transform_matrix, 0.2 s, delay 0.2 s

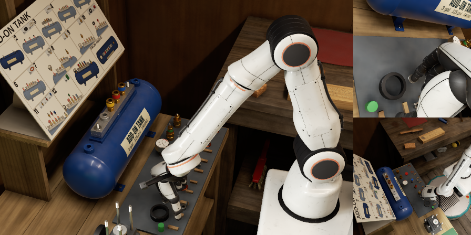R 456 24 39, -19 7 -98, 60 -78 -17, 50, tips 21 17 177, 21 115 178, 9 62 105, -14 57 93, -30 56 84. Base. Camera 187 1088 1263, 18 -76 -63, -97 -24 1
matrix: 0.776 0.601 -0.192 0.456 0.621 -0.781 0.069 0.024 -0.109 -0.173 -0.979 0.039; gripper: 0.050; thumb: 0.021 0.017 0.177; index: 0.021 0.115 0.178; middle: 0.009 0.062 0.105; ring: -0.014 0.057 0.093; little: -0.030 0.056 0.084
base: 0.000 0.000 0.000

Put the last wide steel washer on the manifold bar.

matrix: 0.775 0.603 -0.191 0.472 0.624 -0.779 0.071 0.025 -0.106 -0.174 -0.979 0.038; gripper: 0.052; thumb: 0.022 0.017 0.177; index: 0.022 0.118 0.179; middle: 0.008 0.062 0.105; ring: -0.014 0.057 0.094
